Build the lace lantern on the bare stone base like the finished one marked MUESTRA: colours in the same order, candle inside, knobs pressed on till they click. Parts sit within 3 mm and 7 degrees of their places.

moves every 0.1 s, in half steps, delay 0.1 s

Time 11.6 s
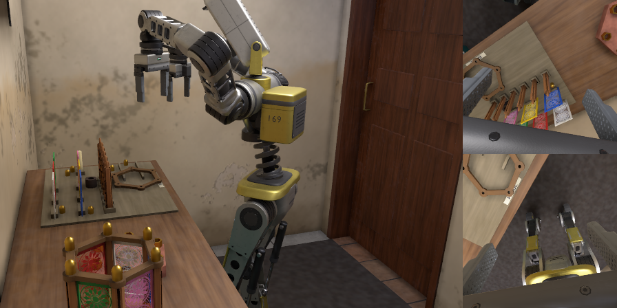C518 R454580670500600500547500588110e492540730 L440564586501600500453500412110e480525529

B500500442
B500500447
B500500452
B500500456
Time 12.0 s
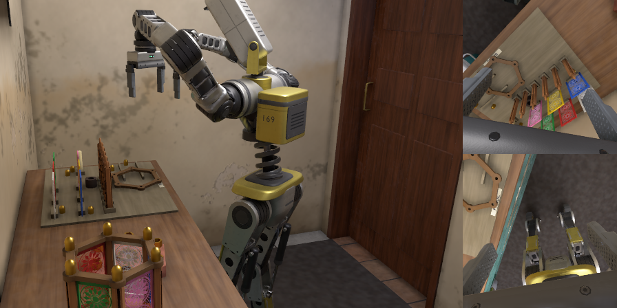C518 R463580683500600500563500578110e509540734 L433564604501600500437500422110e464525539

B500500460
L501500499 B500500466
B500500471
R499500499 B500500476
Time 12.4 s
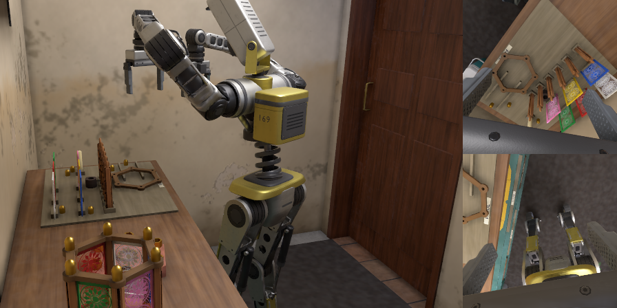C518 R468580689500600500570500572110e521540736 L431564613501600500430500428110e454526546

L499500499 B500500481
B500500486
B500500492
hold
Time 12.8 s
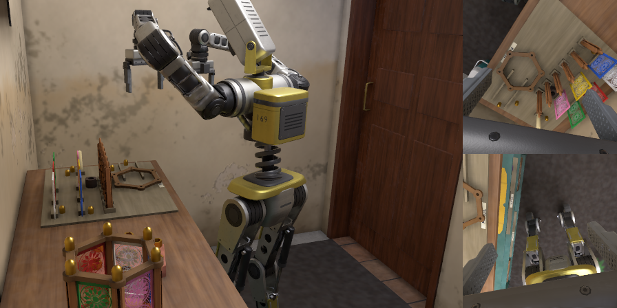C518 R470580692500600500573500568110e525540736 L430564617501600500427500431110e451526550

hold
hold
hold
L501498501
L501498504504498501500
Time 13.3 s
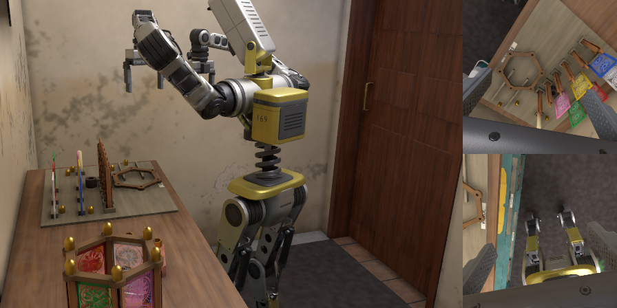C518 R470580692500600500573500568110e525540736 L430564617501600500427500431110e451526550

L503496509508494500500e492514494
L505492511511494500500e485522493
L507490513513492499500e485522493
L508488514516490499500e483526491
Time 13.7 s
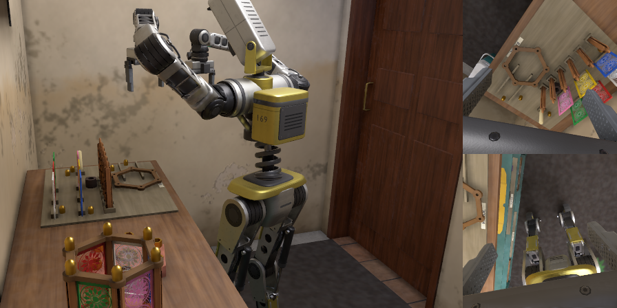C518 R470580692500600500573500569110e525540736 L432562620500600509432507427110e448529548

L508484517518488499500e480530491
L511480520521488499500e476536493
L514478520524486496500e473542492
L515474519527484493500e472546494
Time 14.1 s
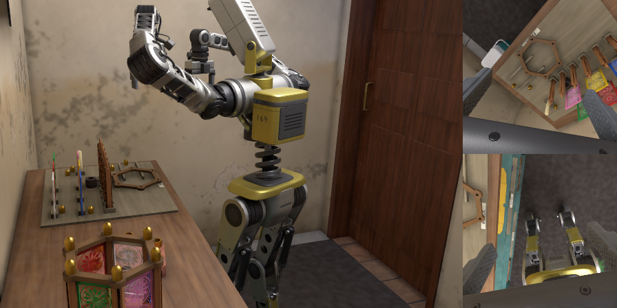C518 R470580692500600500573500569110e525540736 L434558624500596526440521423110e443537547

L520470517530484491500e469550497
L522466517531484489500e465554501
L525462515534484486500e463558505
L527458510537484484500e460564511
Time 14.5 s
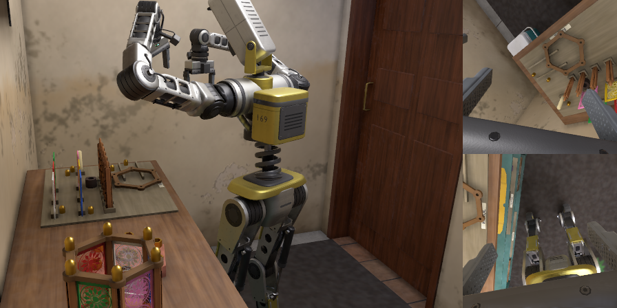C518 R470580692500600500573500568110e525540736 L439551627503588547451542424110e436549547

L528454506539484479500e460560519
L530454502537484475500e459562523
L533452493537486470500e458562532
L534452486539490465500e457564542
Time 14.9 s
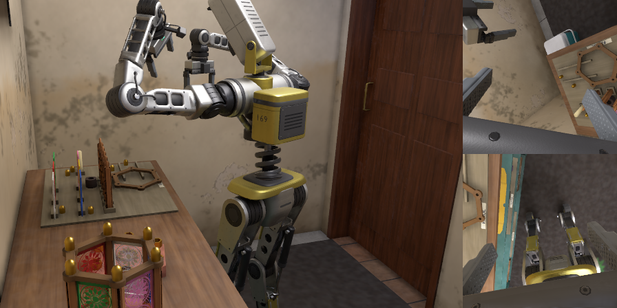C518 R470580692500600500573500568110e525540736 L445540627511570571470570436110e427563552

L534452478539494462500
L534452472537496458500
L533456465535500452500e461552566
L533460457533506451500e461550577
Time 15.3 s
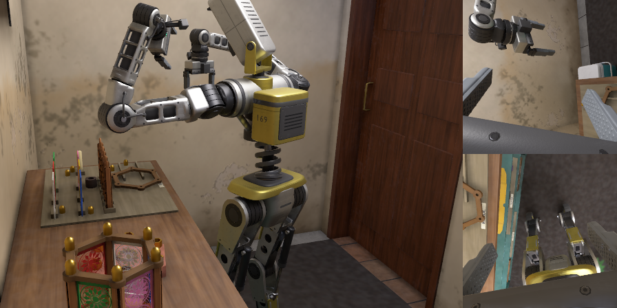C518 R470579692500600500573500568110e525540736 L453530621526540588498591459110e418576564

L529466450531512448500e463548586
L525472445528518445500e469540591
L521478441525526445500e476530596
L518484438521532447500e480522603
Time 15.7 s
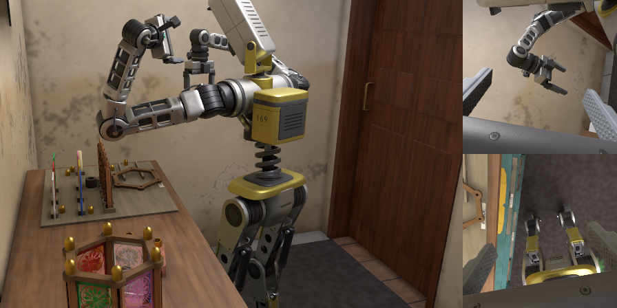C518 R470580692500600500573500568110e525540736 L459523609547505588532592478110e411585584

L512494438515538447500e487514607
L507502438511542448500e494506606
L500508439508548453500e501496608
L493514438508554465500e507484613
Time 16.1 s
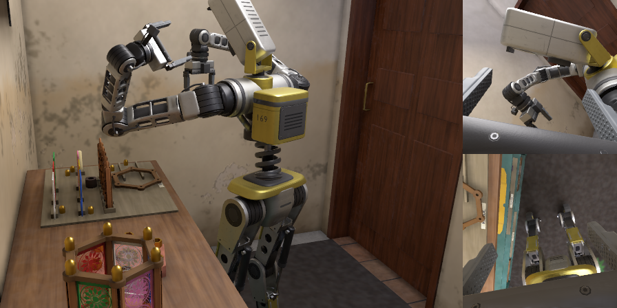C518 R470580692500600500573500568110e525540736 L460523595568474568558577471110e409586608

L483522436512558480500e512464613
L476530435520560500500e519440612
L476538435528560520500e525424601
L486556433526560536500e530412583
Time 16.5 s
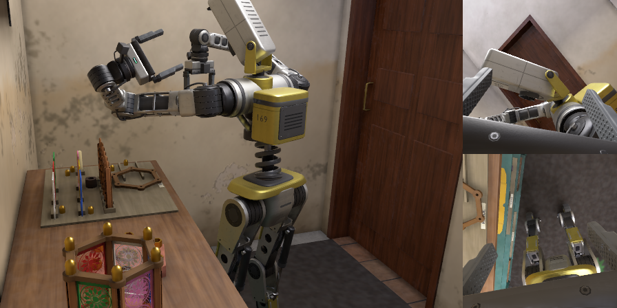C518 R470580692500600500573500568110e525540736 L455530580590466527542581459110e413574632

L496582429515560550500e531404561
L498604432502554562500e530408540
L492618443493542571500e528422526
L478620460489530575500e528428517
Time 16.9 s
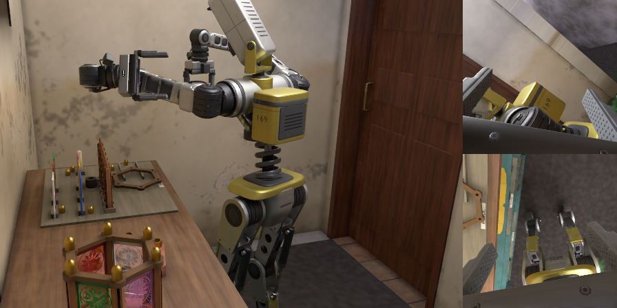C518 R470580692500600500573500569110e525540736 L454551566599509486486588455110e419555642

L461616477487518576500e529428513
L448606492489508575500e531432509
L439594506490500573500e534436506
L430582517493494571500e534442503
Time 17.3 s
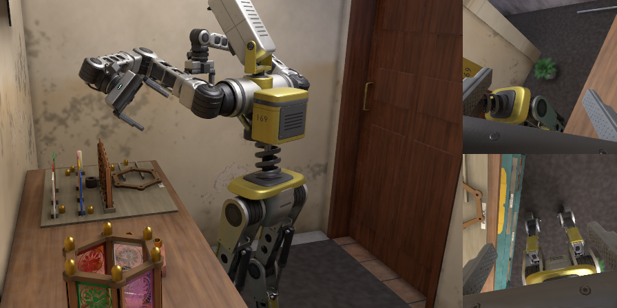C518 R470580692500600500573500568110e525540736 L443575563577559476438561451110e426541644

L425568526497488566500e532448502
L425552531500484561500e533450499
L426538536502480557500e531454498
L427526537505480551500e530460496
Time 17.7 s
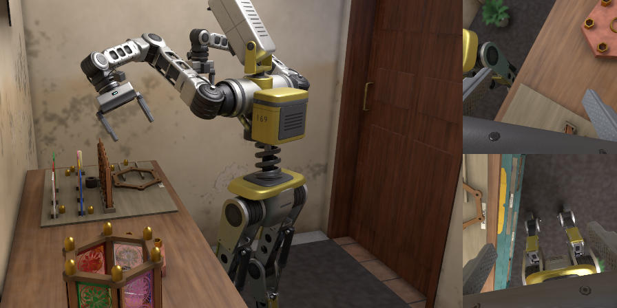C518 R470579692500600500573500569110e525540736 L426587570545588482423527442110e433530644

L433518537508480545500e528464495
L439510534509480541500e526468495
L447502532509480536500e523472495
L453498529509482530500e521478496
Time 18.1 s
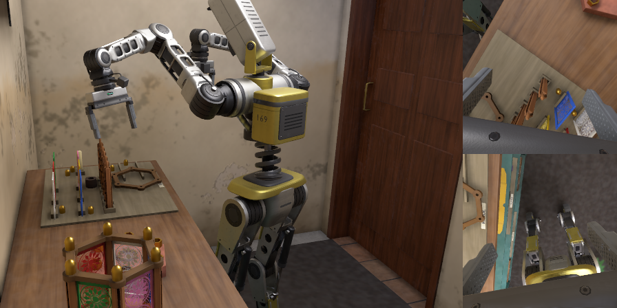C518 R470580692500600500573500568110e525540736 L413589578517598493428507431110e439523643

L460496525509486524500e518482496
L469496519507488519500e514484497
L477496514505490514500e511488497
L487496510504494510500e507492499
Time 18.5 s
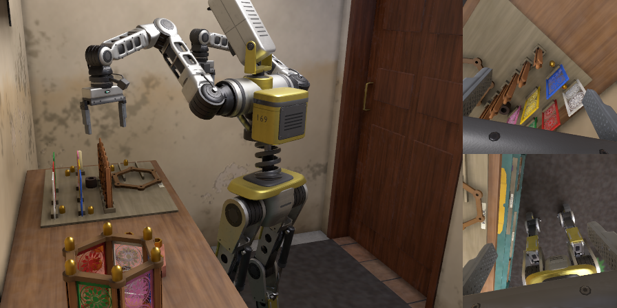C518 R470580692500600500573500569110e525540736 L405588582502600499434501425110e442520643

L493498504e504496499
hold
hold
hold
L501510501
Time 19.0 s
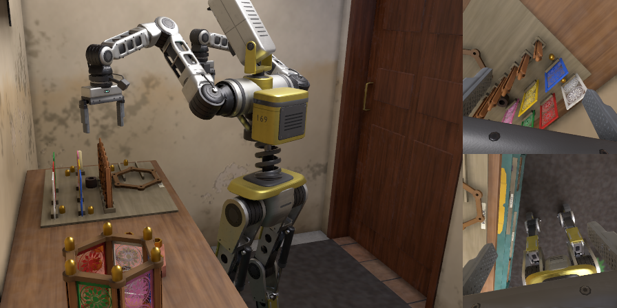C518 R470580692500600500573500568110e525540736 L404588583500600500435500424110e443519642

L501524501
L501548501
L500566503500500500460
L501572504500500500460
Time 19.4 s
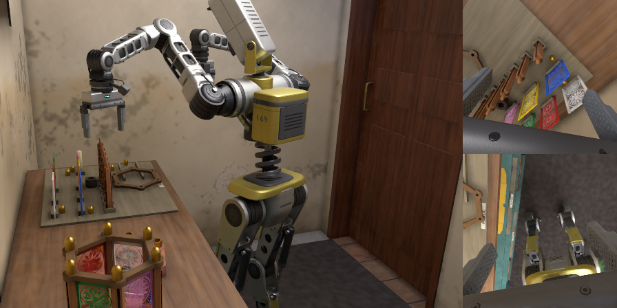C518 R470580692500600500573500568110e525540736 L405598583500600500435500424102e439522643

L501568504500500500460e477516494
L501552501500500500469
L500532500
L500514500
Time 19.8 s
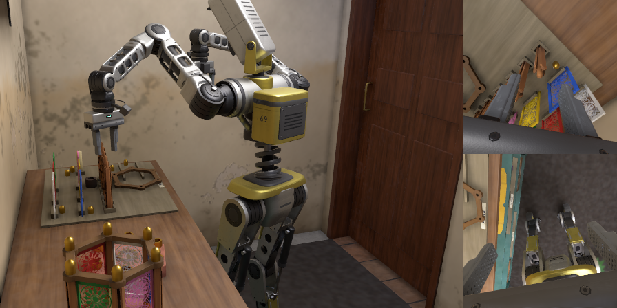C518 R470580692500600500573500568110e525540736 L405610584500600500435500424040e435525642

hold
hold
L500512500
L499526501
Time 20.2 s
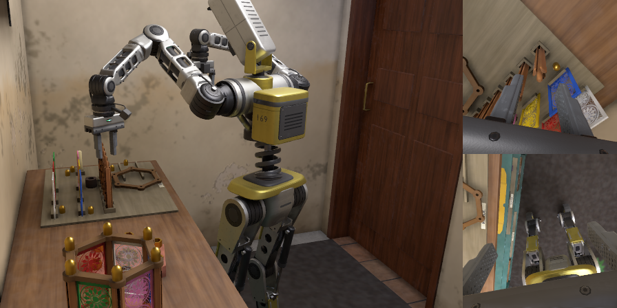C518 R470580692500600500573500568110e525540736 L405610584500600500435500424040e435526642

L500542500
L500554500
L501558501
L501552501
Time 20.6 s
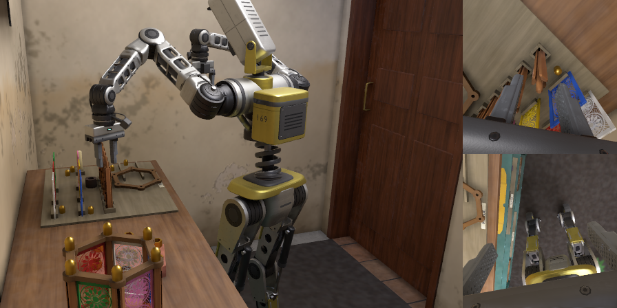C518 R470580692500600500573500568110e525540736 L405621584500600500435500424040e430530640

L500538500
L500524500
L500512500
hold
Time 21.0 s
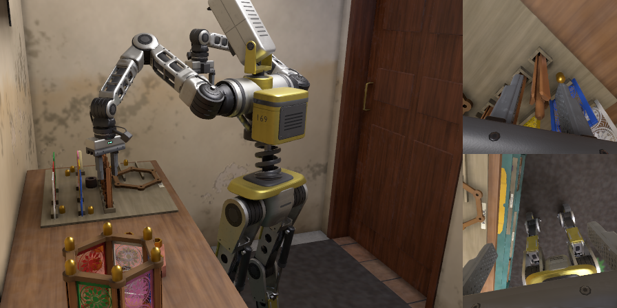C518 R470580692500600500573500568110e525540736 L405628584500600500435500424040e427533639

L500500500
L500500500500498500460
hold
L500500500500500500500
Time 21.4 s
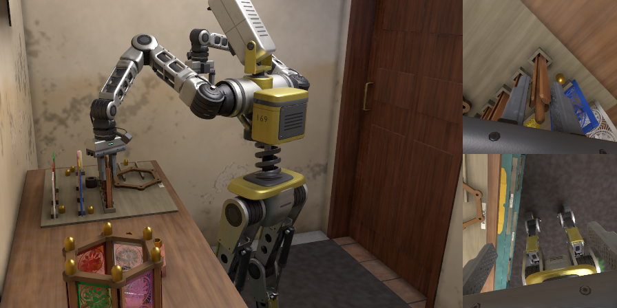C518 R470580692500600500573500568110e525540736 L405628584500600500435500424018e427533639

hold
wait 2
L500484500
L500468497
L506454483500496500500e514474492
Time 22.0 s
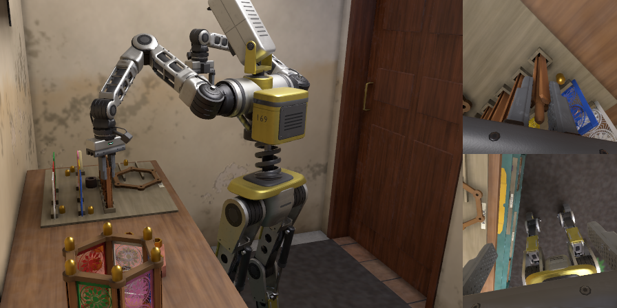C518 R470580692500600500573500568110e525540736 L405626584500600500435500424018e428532640

L512448463500490500500
L522460437500484500500
L528478417500480500500
L533490407501478499500
